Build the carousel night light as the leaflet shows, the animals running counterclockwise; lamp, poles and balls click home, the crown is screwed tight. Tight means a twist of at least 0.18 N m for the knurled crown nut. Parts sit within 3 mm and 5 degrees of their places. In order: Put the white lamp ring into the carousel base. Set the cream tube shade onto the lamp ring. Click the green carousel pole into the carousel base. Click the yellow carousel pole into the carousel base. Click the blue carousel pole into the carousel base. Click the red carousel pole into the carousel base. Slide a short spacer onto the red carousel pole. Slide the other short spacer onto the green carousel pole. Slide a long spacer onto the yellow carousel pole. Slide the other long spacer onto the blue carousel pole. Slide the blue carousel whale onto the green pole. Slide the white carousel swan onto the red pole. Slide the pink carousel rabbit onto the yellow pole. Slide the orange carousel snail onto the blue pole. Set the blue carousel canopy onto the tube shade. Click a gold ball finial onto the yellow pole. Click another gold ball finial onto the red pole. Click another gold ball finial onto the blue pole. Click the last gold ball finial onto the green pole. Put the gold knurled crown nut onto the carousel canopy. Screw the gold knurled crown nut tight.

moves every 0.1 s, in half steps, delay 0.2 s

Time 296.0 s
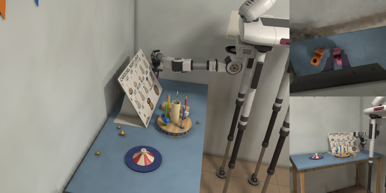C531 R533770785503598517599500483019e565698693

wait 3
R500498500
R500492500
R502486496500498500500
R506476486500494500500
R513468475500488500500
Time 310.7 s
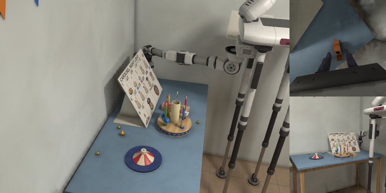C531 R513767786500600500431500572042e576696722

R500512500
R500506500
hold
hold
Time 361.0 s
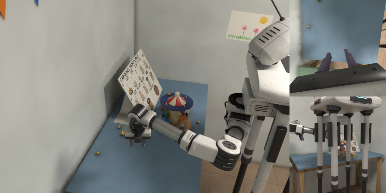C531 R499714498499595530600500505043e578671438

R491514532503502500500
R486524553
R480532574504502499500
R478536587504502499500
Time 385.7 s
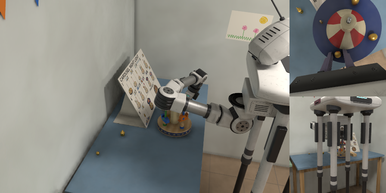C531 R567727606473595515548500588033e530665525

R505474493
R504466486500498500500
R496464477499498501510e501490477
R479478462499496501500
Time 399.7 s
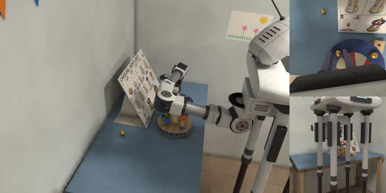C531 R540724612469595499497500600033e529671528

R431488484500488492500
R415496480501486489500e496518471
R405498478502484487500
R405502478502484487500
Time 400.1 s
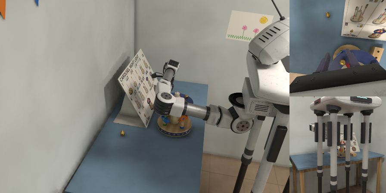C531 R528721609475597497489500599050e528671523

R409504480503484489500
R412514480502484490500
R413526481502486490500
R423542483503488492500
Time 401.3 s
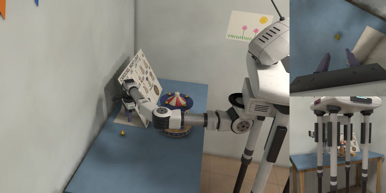C531 R481750598497600498462501593050e527690520

R476540494501496499500
R487522498
R494512500500498500500
R497504500
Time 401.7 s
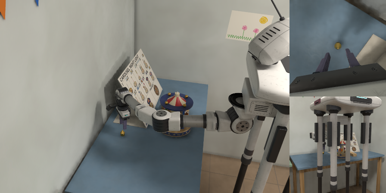C531 R474762596500600500459500591050e527696523

hold
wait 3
R500502500
R500508500
R500520500
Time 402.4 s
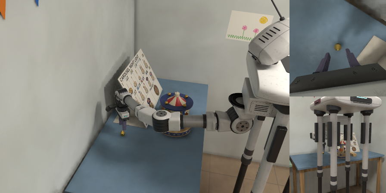C531 R474762596500600500458500591050e528697524

R497530500
R499538501
R500542500
R500542500
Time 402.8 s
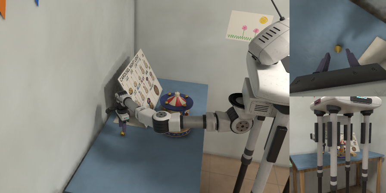C531 R473767596500600500458500591050e528699525

R500536500
R501526501
R500514500
R500506500
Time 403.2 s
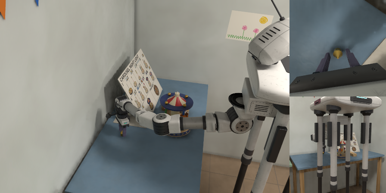C531 R474775596500600500458500591050e529703526

R500504500
hold
R499500499500500500460
R500500500500500500460
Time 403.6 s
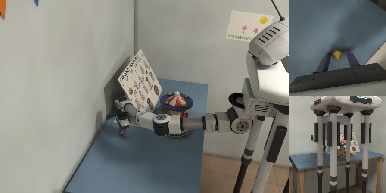C531 R474777596500600500458500591050e529704526

R500500500500500500460
R500500500500500500460
hold
hold
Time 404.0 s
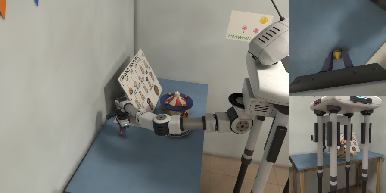C531 R474777596500600500458500591027e529704526

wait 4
R500498500
R500496500
R500492500
R501484501
R505466503
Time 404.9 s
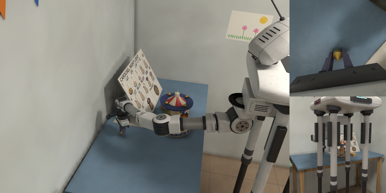C531 R474777596500600500458500591027e529704526

R512450505
R521434505500498500500
R528424510501496499500e495474483
R535414512500494497500
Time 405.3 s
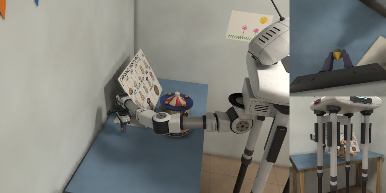C531 R476768597500600500458500591027e528701525

R540408515499494499500
R542406516
R543406515500496500500
R542406514499494499500
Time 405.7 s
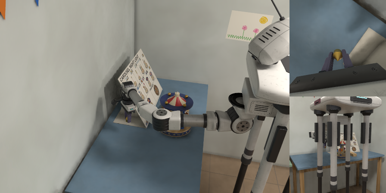C531 R483749600500600500454500589027e527693521

R543404515499492499500
R543406518
R543410518501494499500
R547414517501494499500
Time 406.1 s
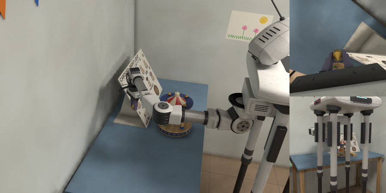C531 R492729603500600500450500587027e527683521

R554420518499494499500e511438506
R565436525499492499500e512438511
R578454530500490500500e509462513
R585476531500488500500
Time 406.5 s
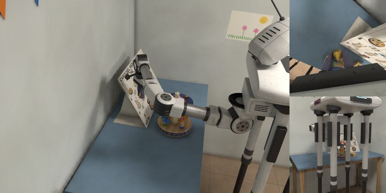C531 R503711607500600500446500584027e528672522

R589490533499488499500
R596496535500486497500
R600498536500486500500
R599500535500488500500
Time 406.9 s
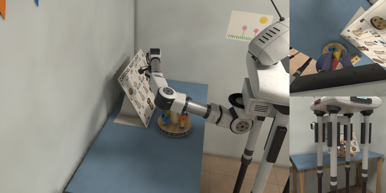C531 R522706614500600500439500579027e530666526

R596502535499488499500
R590500532500488497500
R583500530501488499500e509496540
R564500523500492500500
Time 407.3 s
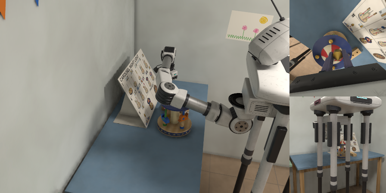C531 R540706621500600500433500574027e532663533

R544500517500494500500
R525500510
R512500505
hold
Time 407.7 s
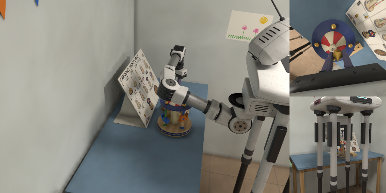C531 R555706627500600500427500569027e534662540

hold
R500500500
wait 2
R500500497
R502502493
R504506483500502500500
R507508478
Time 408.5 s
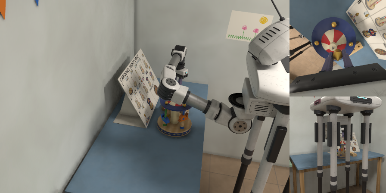C531 R556706627500600500427500569027e534662541

R505510479
R503510489499502499500
R500510494
R499510499
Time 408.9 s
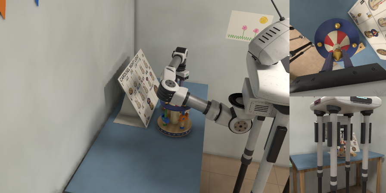C531 R557708623500600500428500569027e533662537

R500510500
R500512500
R500512500
R500512500500500500500
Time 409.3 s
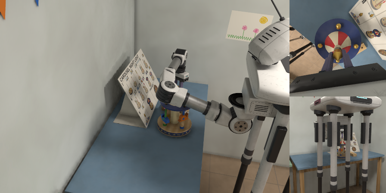C531 R557710622500600500429501570027e532663537

R500508500
R501504499
R501504499
hold
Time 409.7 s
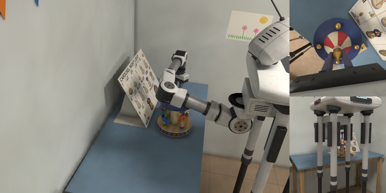C531 R557712623500600500429500570027e532664537

hold
R501504499500520500500
R501504499500546500500
R501504499500572500500
R501504499500590500500e494528505
R501504499500600500500
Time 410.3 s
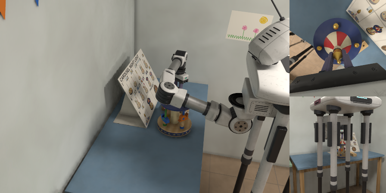C531 R557712623500600500440500580027e532665537

R501504499500602500500
R501504499500602500500e500496497
R501504499500602500500
R501504499501604499500
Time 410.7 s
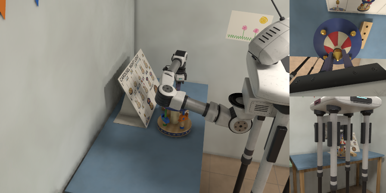C531 R557712622500600500505500600027e531670538

R501504499501604499500
R501504499501602499500e500498497
R501504499501602499500e502486493
R500504500501602499500
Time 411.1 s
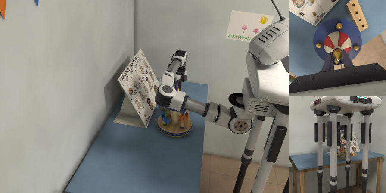C531 R557712622500600499566501576027e531670538

R501504499501602499500
R501502499501604499500e499504499
R501502499501604499500e500490494
R501502499500602500500
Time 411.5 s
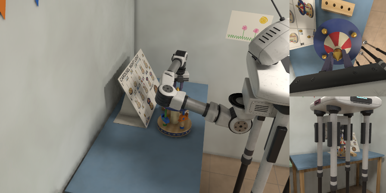C531 R557712622499600500600501502027e531670538

R501502499500602500500
R501502499500602500500e500502500
R501502499500602500500e501492499
R501502499500602500500
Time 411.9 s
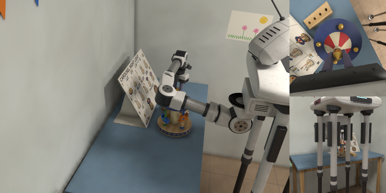C531 R557712622500600500580500440027e531670538

R501502499500602500500
R501502499500602500500e499508501
R501502499500602500500e502488496
R501502499501602499500
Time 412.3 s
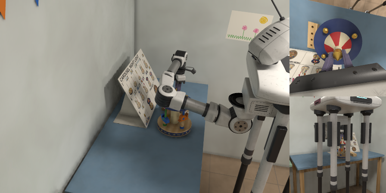C531 R557712622500600500508500400027e531670538

R501502499501602499500
R501502499501602499500e499508501
R501502499501600499500e502484493
R501502499501600499500
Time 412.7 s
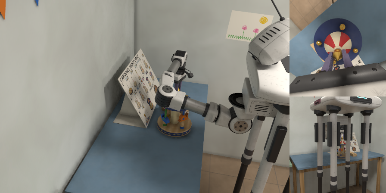C531 R557712622500600500438500422027e531670538

R501502499501598499500
R501502499501582499500
R501502499501560499500
R501502499500532500500
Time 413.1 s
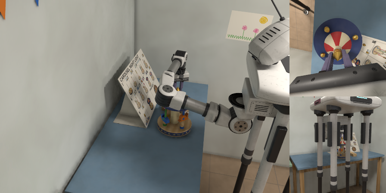C531 R557712623500600500401500483027e531670538

hold
hold
R501502499500500500511
hold
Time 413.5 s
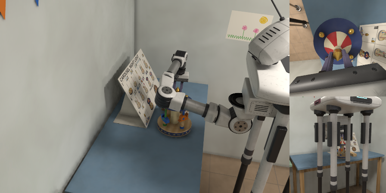C531 R557712623500600500401500511027e531671538

hold
hold
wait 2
R500500500500496500500
R500500500500478500500
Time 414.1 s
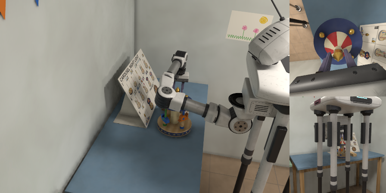C531 R557713622500600500401500511038e531672538

R500500500500456500500
R499500501500428500500
R499498501500406500500
R500498500499396499500
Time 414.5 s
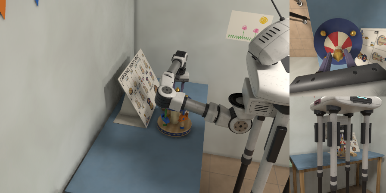C531 R557713622500600500400500495038e531671538

R500500500499396499500
R500500500500396500500
R500500500500394500500
R500500500500394500500
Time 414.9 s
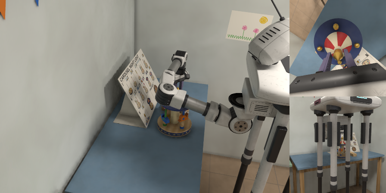C531 R557713622500600500429500430038e532666537

R500500500500396500500
R500500500500396500500
R500500500500394500500
R500500500499394499500e503488497
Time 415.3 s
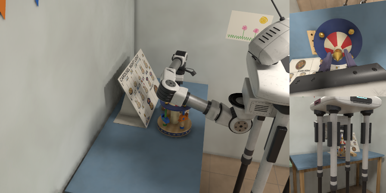C531 R557713622500600500499500400038e533661536

R500498500500396500500e499502499
R500500500500396500500
R500500500500394500500e499502499
R500498500500394500500
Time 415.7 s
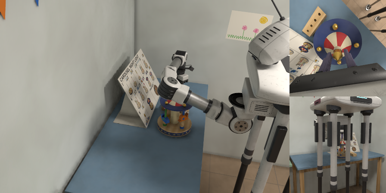C531 R557713622500600500570500428038e534658536

R500500500500396500500e501498499
R500500500500396500500e497510500
R500502500499394499500
R500500500500394500500e503490500
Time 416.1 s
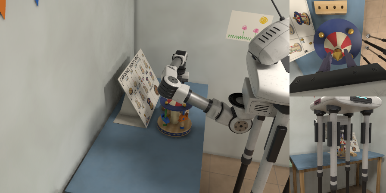C531 R557712622500600500599500488038e534656536

R500498500500396500500e499504499
R500500500500396500500
R500502500499394499500e500500500
R500498500500394500500e497506500
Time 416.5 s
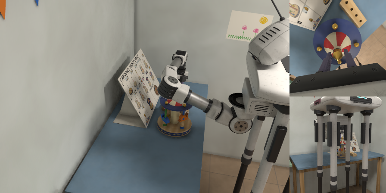C531 R557712622500600500573500569038e534657535

R500500500500398500500
R500500500500416500500e503494500
R500500500499440499461e496514504
R500500500499468499500
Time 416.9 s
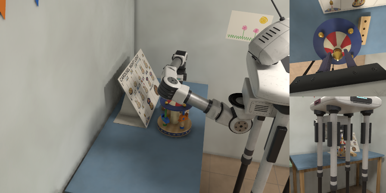C531 R557712622500600500513500599038e534657535

hold
hold
hold
hold
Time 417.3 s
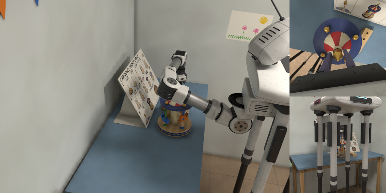C531 R557713622500600500475500597029e534658536

R501500499500504500500
R501500499501522501500
R501500499501544501500e494518503
R501500499500574500500
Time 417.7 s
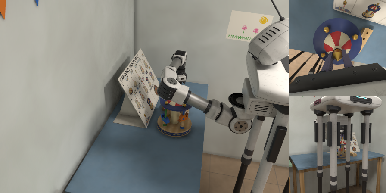C531 R557713622500600500478500598027e534658536

R501500499500596500500
R501500499501604499500
R501500499501606499500
R501500499501608499500
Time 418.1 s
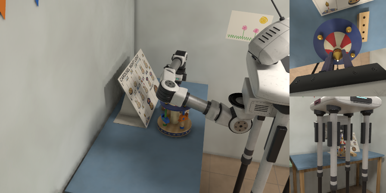C531 R557713622500600500535501594027e532662537

R501500499501608499500
R501500499501606499500
R501500499501606499500
R501500499501608499500e499502496
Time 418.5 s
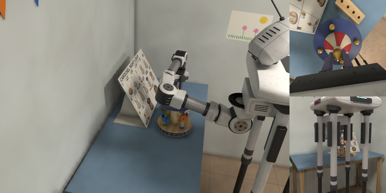C531 R557713623500600499591501542027e531667538

R501500499501606499500
R501500499501606499500
R500500497501606499500
R500500497500606500500e502488496
